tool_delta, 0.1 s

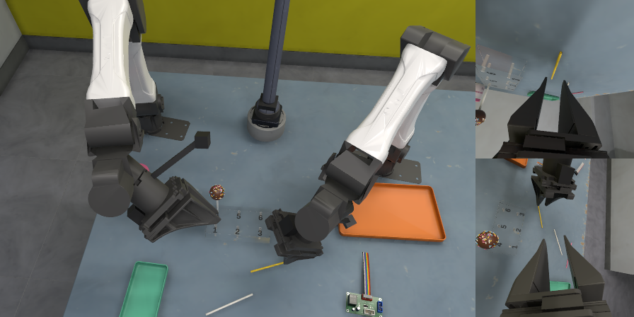R -36 621 342, 68 68 -29, 22 -56 -80, 29. L 109 762 326, -57 81 -17, 27 -1 -96, 25. Camera 803, 1 80 60, 100 -1 0

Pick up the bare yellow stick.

R500500500500500500501 L514499514501500500498
